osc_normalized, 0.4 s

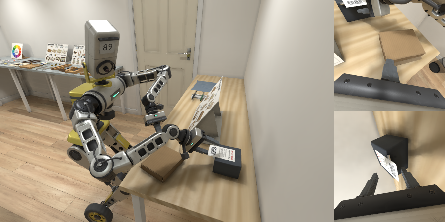R 643 -199 95, 85 23 -47, -49 8 -86, 64. L 396 -134 75, 44 -56 -71, -79 -62 0, 0. Base. Camera 553 -823 606, -16 87 -48, 98 18 0

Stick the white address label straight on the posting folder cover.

[-0.001, -0.001, 0.011, 0.001, 0.000, 0.000, 0.89, 0.000, 0.000, 0.000, 0.000, 0.000, 0.000, 0.99, 0.000, 0.000, 0.000]
